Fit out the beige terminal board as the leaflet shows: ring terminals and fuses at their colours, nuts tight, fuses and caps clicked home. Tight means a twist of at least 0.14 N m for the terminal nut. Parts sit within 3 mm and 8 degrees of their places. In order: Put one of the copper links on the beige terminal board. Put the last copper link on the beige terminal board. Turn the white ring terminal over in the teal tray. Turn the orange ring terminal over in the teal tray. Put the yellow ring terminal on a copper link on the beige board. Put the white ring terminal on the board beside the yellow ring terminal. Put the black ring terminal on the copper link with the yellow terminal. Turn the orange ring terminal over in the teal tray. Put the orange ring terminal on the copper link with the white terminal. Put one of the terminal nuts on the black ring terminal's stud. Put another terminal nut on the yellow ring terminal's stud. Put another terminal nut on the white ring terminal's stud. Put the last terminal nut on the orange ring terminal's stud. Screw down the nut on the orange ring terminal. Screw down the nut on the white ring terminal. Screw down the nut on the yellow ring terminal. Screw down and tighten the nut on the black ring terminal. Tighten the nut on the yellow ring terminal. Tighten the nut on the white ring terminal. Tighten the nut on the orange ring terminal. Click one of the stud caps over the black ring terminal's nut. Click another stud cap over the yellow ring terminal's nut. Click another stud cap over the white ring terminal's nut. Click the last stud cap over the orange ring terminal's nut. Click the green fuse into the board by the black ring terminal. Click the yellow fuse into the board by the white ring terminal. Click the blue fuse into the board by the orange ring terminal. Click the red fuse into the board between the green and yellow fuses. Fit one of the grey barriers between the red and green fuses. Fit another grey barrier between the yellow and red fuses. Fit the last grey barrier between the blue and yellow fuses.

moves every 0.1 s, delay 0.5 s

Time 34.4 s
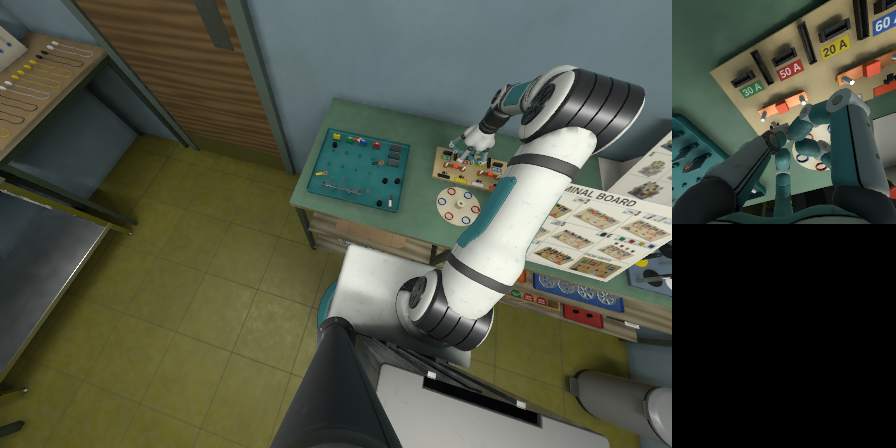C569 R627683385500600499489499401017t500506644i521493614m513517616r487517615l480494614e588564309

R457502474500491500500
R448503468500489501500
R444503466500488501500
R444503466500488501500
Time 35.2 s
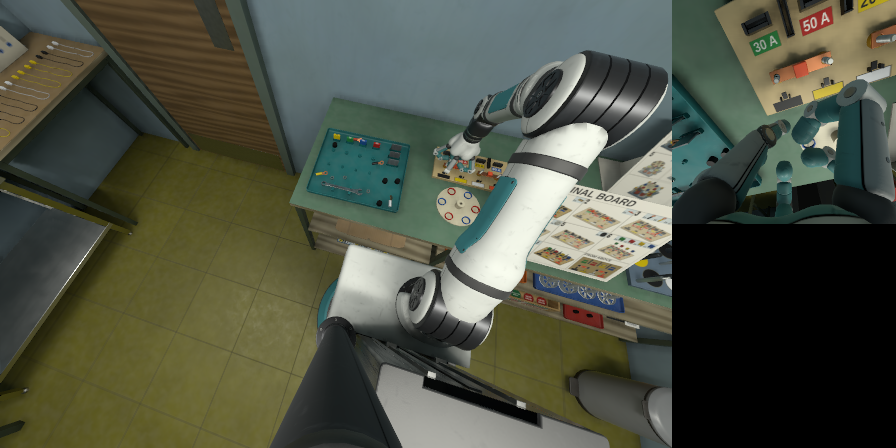C569 R610684374500600500501500400020t500500646i525491608m516522608r484522608l474492608e580554304

R446504467500489501500
R450503468499490501500
R461502474499492501500
R473501482500494501500
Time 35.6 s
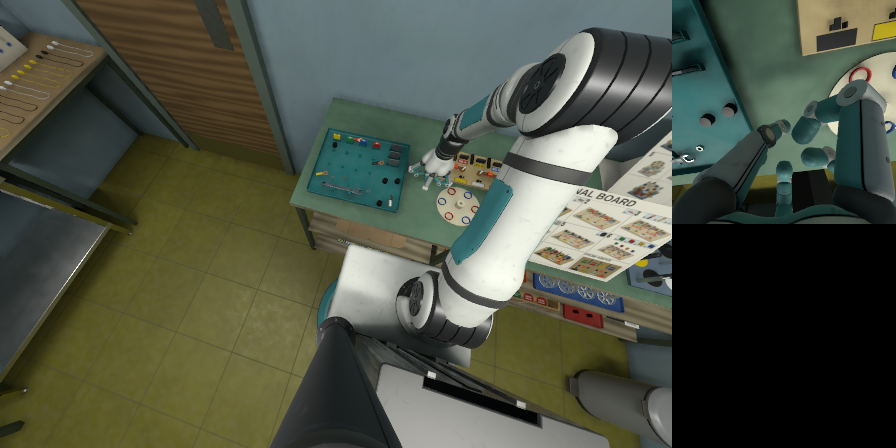C569 R583686358501600500521500402020t500500646i525491608m516522608r484522608l474492608e566543296

R487501491
R496500497
hold
hold
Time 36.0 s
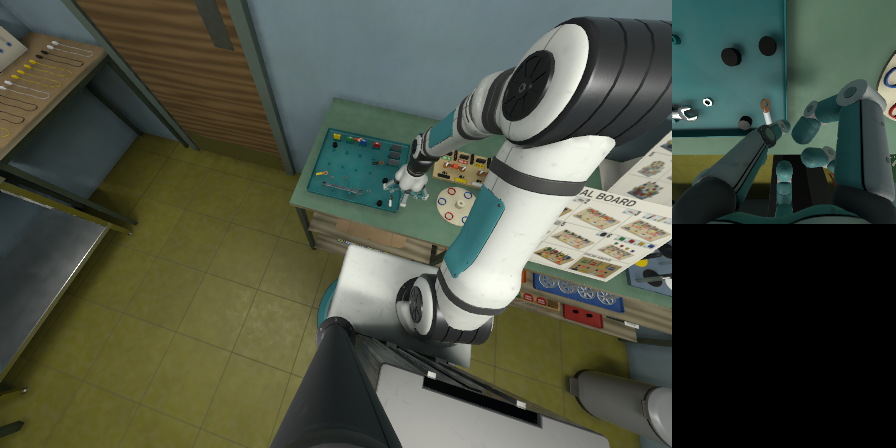C569 R562688346501600500535500406020t500500646i525491608m516522608r484522608l474492608e558539292

hold
hold
R501499499
R502499499
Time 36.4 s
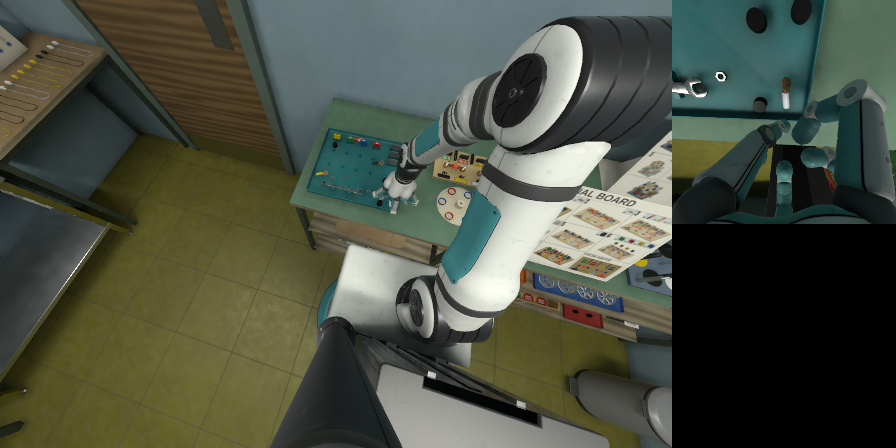C569 R555689342500600500540500408020t500500646i525491608m516522608r484522608l474492608e555538290

hold
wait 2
R512498496
R525497492
R538496487
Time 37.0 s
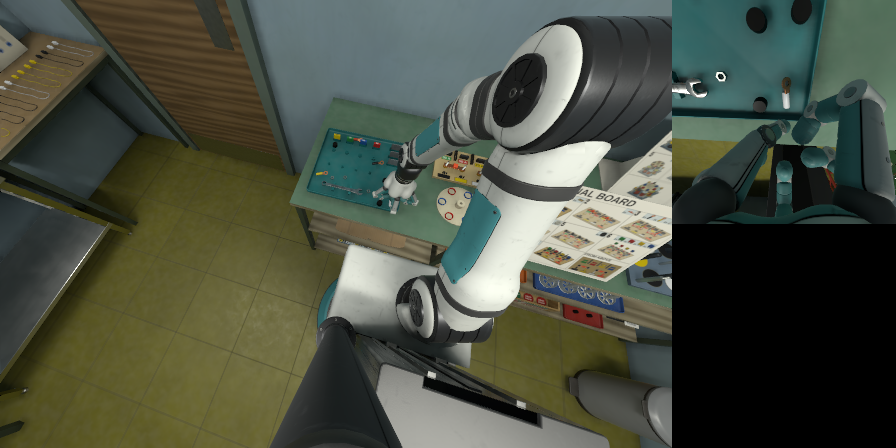C569 R555689342500600500540500408020t500500646i525491608m516522608r484522608l474492608e555538290

R545495485500499500500
R547495485
R544496486
R534497489
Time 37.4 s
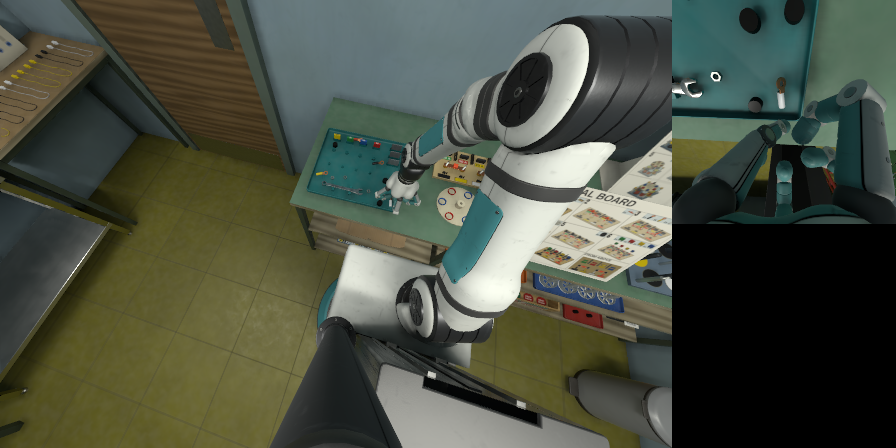C569 R559688341500600500540500408020t500500646i525491608m516522608r484522608l474492608e556538289

R523497492
R512498496
hold
hold
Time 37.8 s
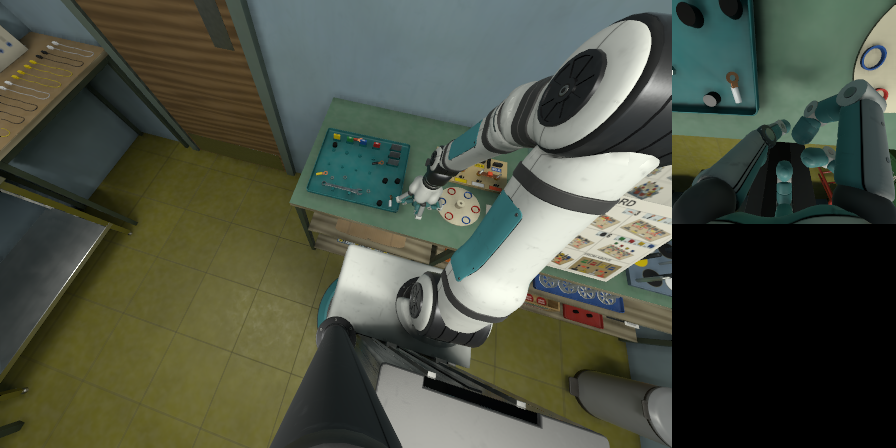C569 R577687335499600500540500408020t500500646i525491608m516522608r484522608l474492608e564536285

hold
B500503500
B500511500
B500523500
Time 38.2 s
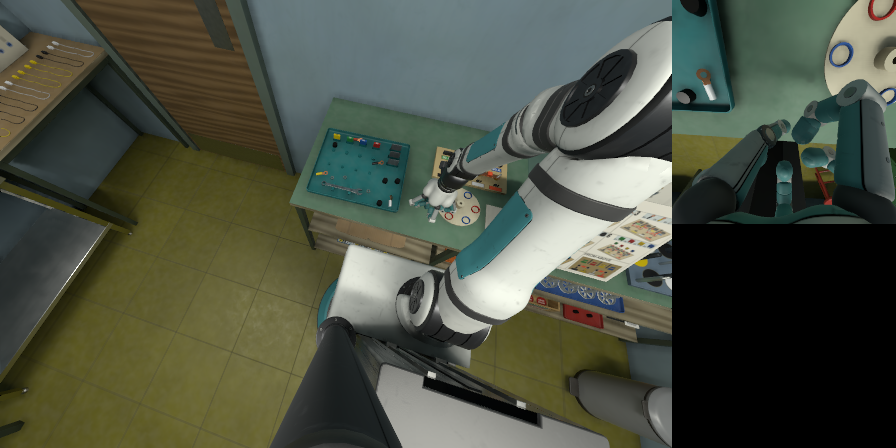C569 R585686333499600500540500408020t500500646i525491608m516522608r484522608l474492608e568536283

B500535500
B501545500
B501553500
B500558500
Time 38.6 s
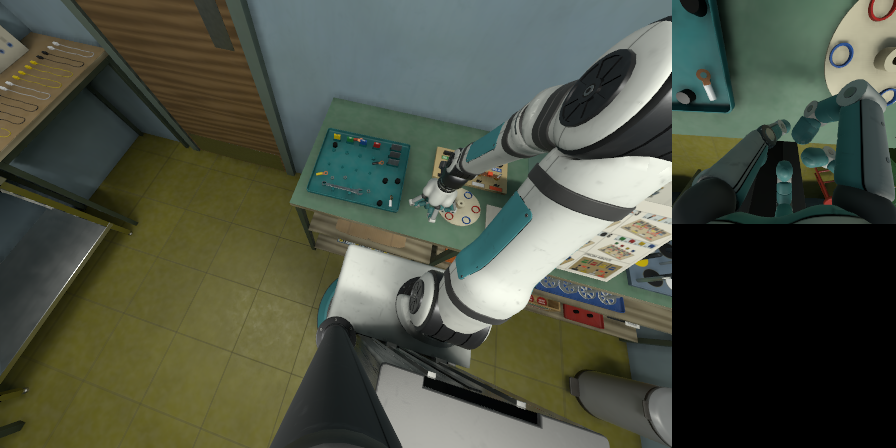C569 R585686333500600500540500408020t500500646i525491608m516522608r484522608l474492608e568536283

B500561500
B500561500
B501559500
B501554500
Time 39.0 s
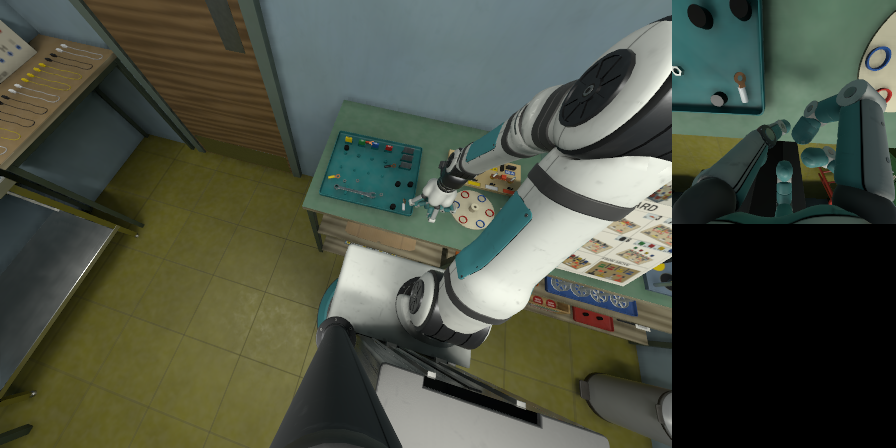C569 R585686333500600500540500408020t500500646i525491608m516522608r484522608l474492608e570536283

B500547500
B500537500
B500526500
B500514500
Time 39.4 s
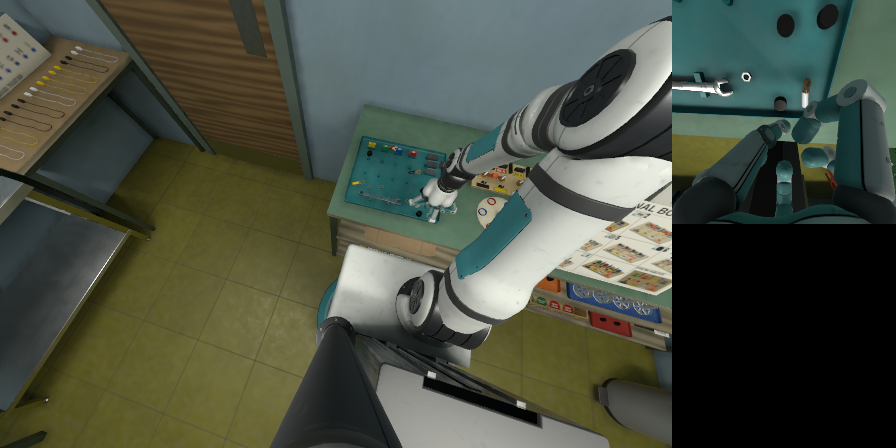C569 R585686333500600500540500408020t500500646i525491608m516522608r484522608l474491608e571536282

hold
hold
hold
hold
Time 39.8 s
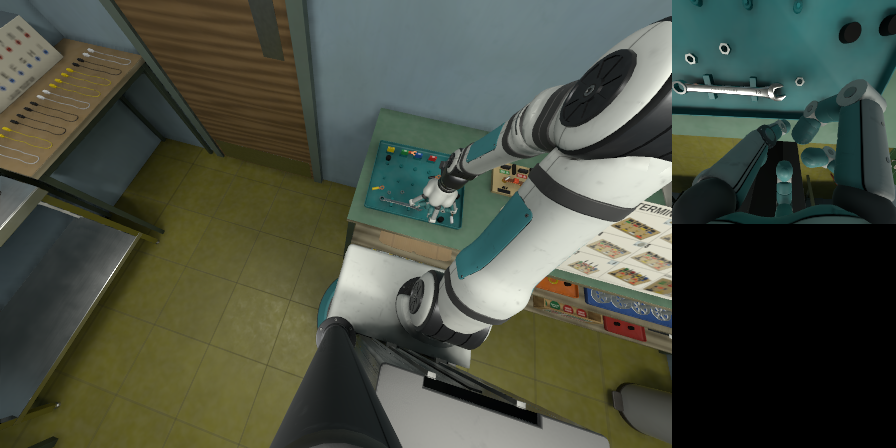C569 R586686333500600500540500408020t500500646i525491608m516522608r484522608l474491608e571536283

hold
hold
hold
R513500495
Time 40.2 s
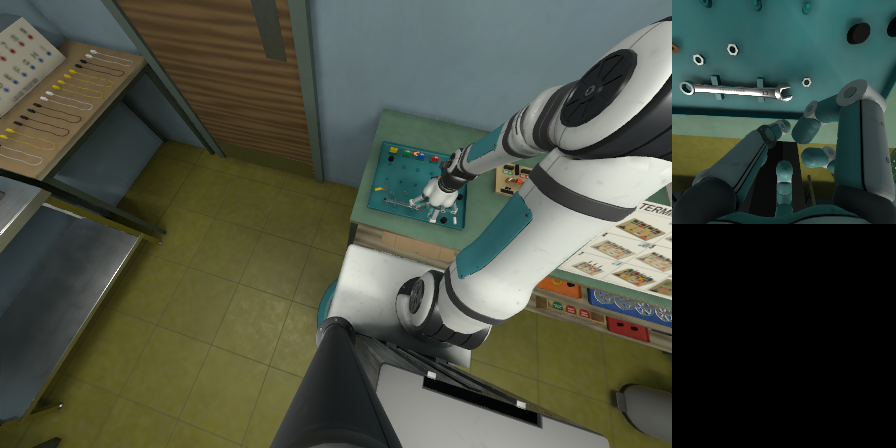C569 R585686333500600500540500408020t500500646i525491608m516522608r484522608l474492608e568536283

R526501491
R539503487
R547504485
R549503484
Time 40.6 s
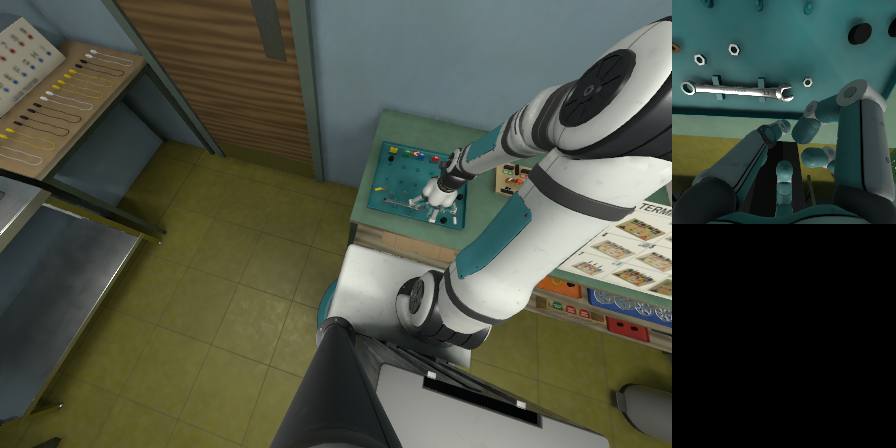C569 R585686333500600500540500408020t500500646i525491608m516522608r484522608l474492608e568536283

R545502485
R535502488500501499500
R524501492
R512500495
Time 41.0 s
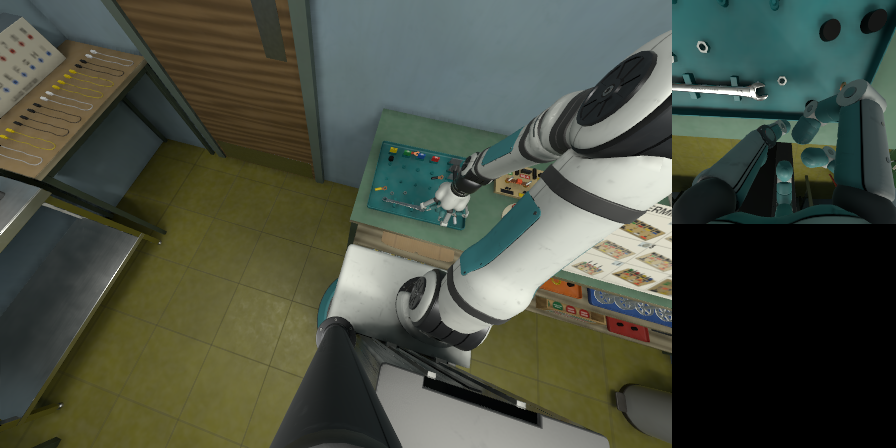C569 R597687329499600500540500408020t500500646i525491608m516522608r484522608l474491608e573537283

hold
hold
hold
hold
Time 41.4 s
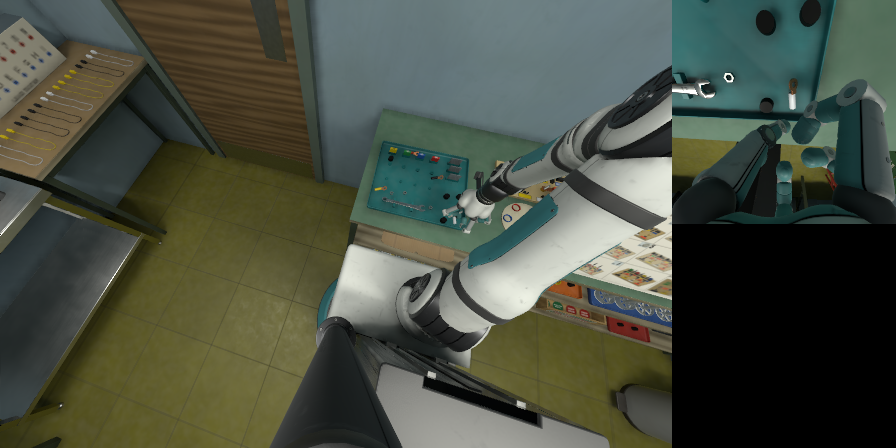C569 R614688324499600500539501408020t500500646i525491608m516522608r484522608l474491608e582539282

R500511496
R500522493
R501526493
R501523495
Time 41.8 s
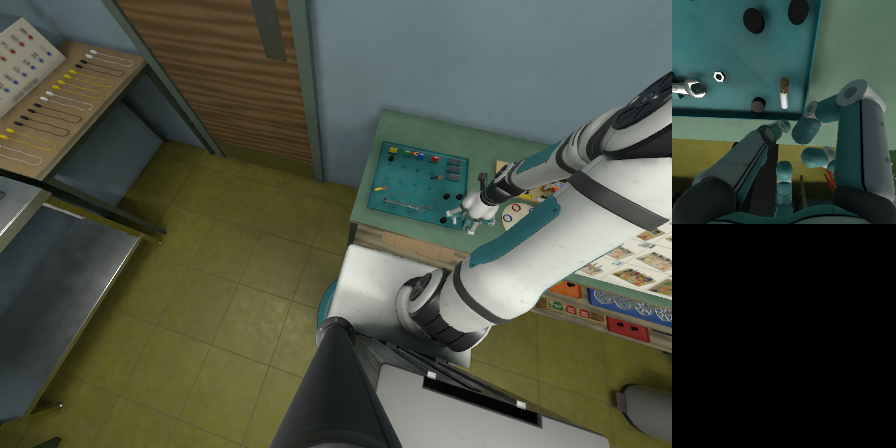C569 R616688323500600500539500408020t500500646i525491608m516522608r484522608l474491608e583539281

R500517497
R500510499
R500504503
R501500508
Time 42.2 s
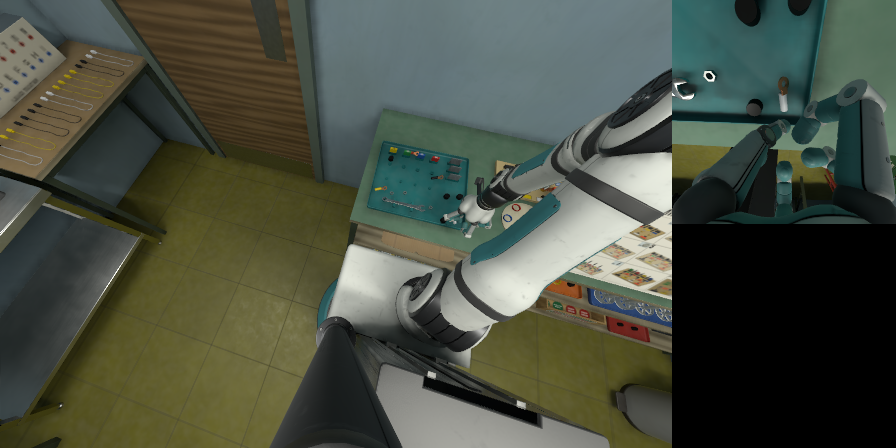C569 R616695322500600500539500408020t500500646i525491608m516522608r484522608l474491608e586541284

R501499512
R502499513
R502499513
R501499511
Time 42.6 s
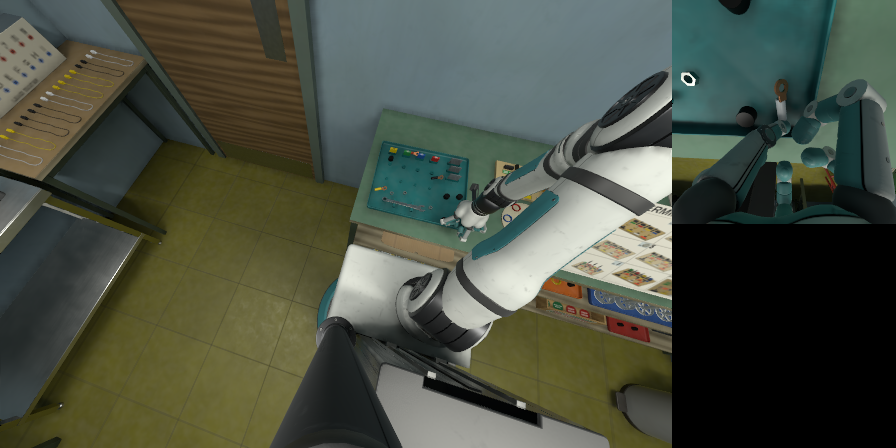C569 R617701321500600500539500408020t500500646i525491608m516522608r484522608l474491608e590546288

R501499506
R500496500
R500485500
R499474502
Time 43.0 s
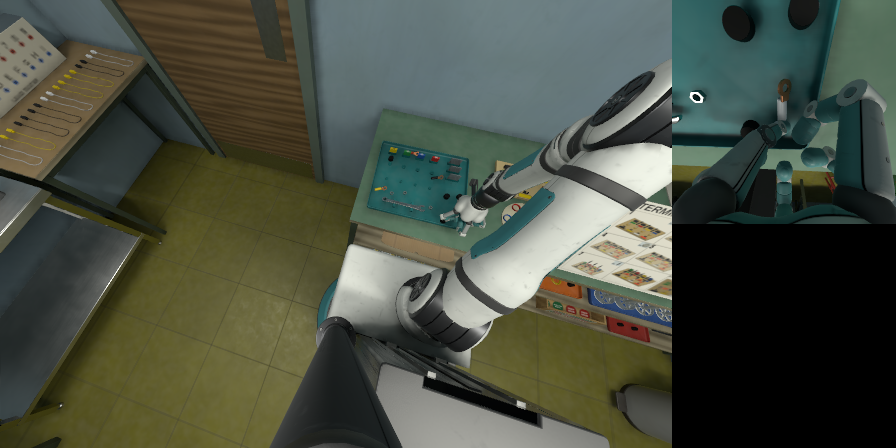C569 R617701326500600500539500408020t500500646i525491608m516522608r484522608l474491608e590547290

R499471505
R499474506
R499484504
hold
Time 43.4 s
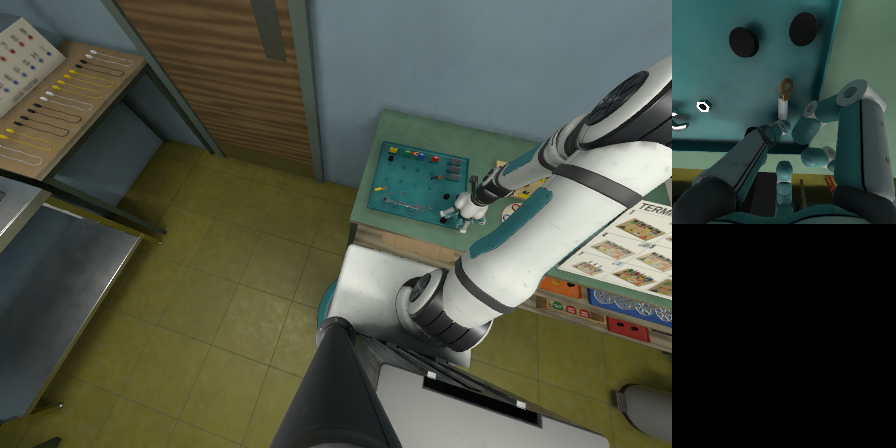C569 R617700328500600500539500408020t500500646i525491608m516522608r484522608l474491608e589548291

hold
hold
R507509503
R514519508
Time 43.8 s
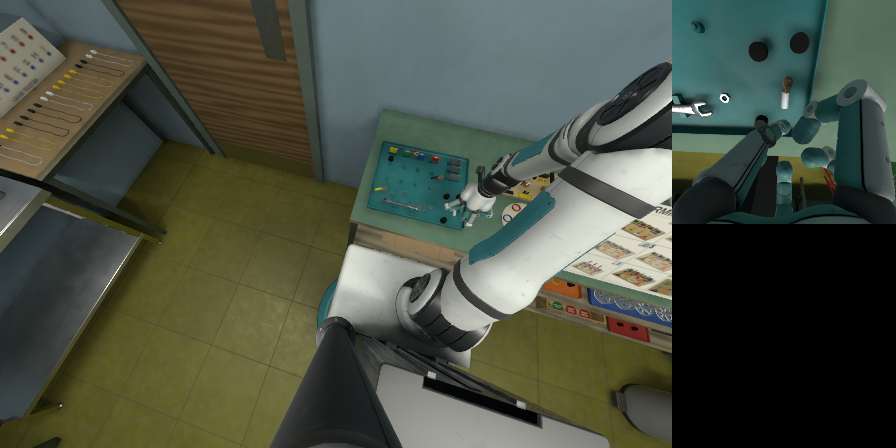C569 R617689331500600500539500408020t500500646i525491608m516522608r484522608l474491608e584542286

R515525509
R512524507
R506517503
R501510500
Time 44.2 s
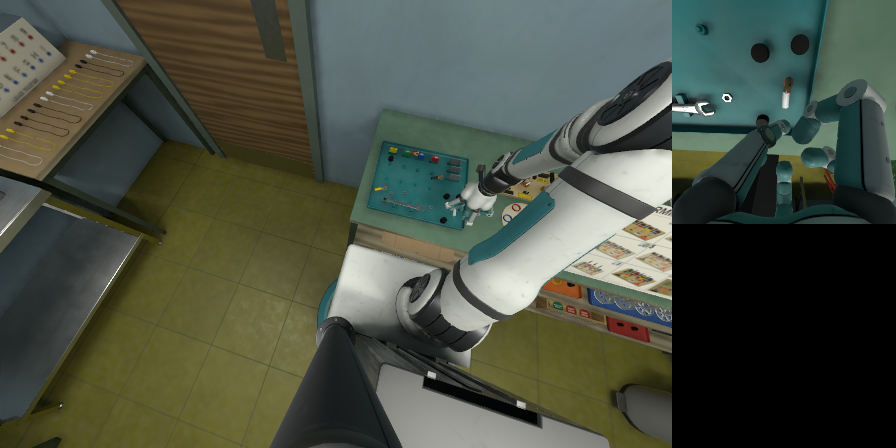C569 R617689331500600500539500408020t500500646i525491608m516522608r484522608l474491608e584541285

R494504501
R488501502
R484500503
R484499503
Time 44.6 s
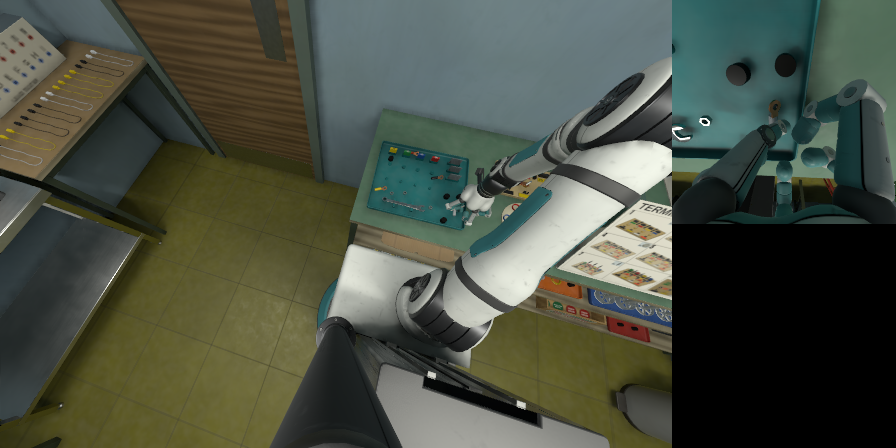C569 R623700335500600500539500408020t500500646i525491608m516522608r484522608l474491608e590549292

R491498502
R498496500
R498485496
R494474493
